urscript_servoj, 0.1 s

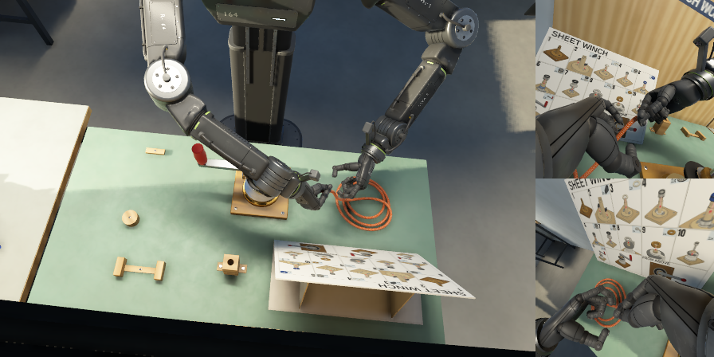R joints 71 -3 -96 57 110 -45 61, 467 220 973, -66 62 -44, 69 26 -67, 0, tips 12 40 103, 19 36 103, 5 40 104, -8 36 47, -18 35 43. L joints -8 68 -29 111 22 2 103, 445 242 950, 23 -85 -47, -96 -26 0, 23, tips 14 -15 91, 14 -65 91, 6 -37 62, -9 -33 53, -18 -34 48. Torso joints 827. Camera 840 64 1819, -41 0 -91, -9 100 4
servoj([1.2462, -0.0600, -1.6801, 0.9981, 1.9151, -0.7937, 1.0702]) # right
rq_move(255) # right
set_thumb([0.012, 0.040, 0.103]) # right
set_index([0.019, 0.036, 0.103]) # right
set_middle([0.005, 0.040, 0.104]) # right
set_ring([-0.008, 0.036, 0.047]) # right
set_little([-0.018, 0.035, 0.043]) # right
servoj([-0.1455, 1.1921, -0.5064, 1.9308, 0.3791, 0.0410, 1.8003]) # left
rq_move(183) # left
set_thumb([0.014, -0.015, 0.091]) # left
set_index([0.014, -0.065, 0.091]) # left
set_middle([0.006, -0.037, 0.062]) # left
set_ring([-0.009, -0.033, 0.053]) # left
set_little([-0.018, -0.034, 0.048]) # left
set_torso([0.827])

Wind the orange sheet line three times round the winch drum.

set_thumb([0.017, 0.069, 0.085]) # right
set_index([0.013, 0.023, 0.096]) # right
set_middle([0.003, 0.025, 0.095]) # right
set_ring([-0.009, 0.036, 0.047]) # right
set_little([-0.018, 0.034, 0.043]) # right
rq_move(172) # left
set_thumb([0.013, -0.013, 0.091]) # left
set_index([0.014, -0.066, 0.091]) # left
set_ring([-0.009, -0.033, 0.054]) # left
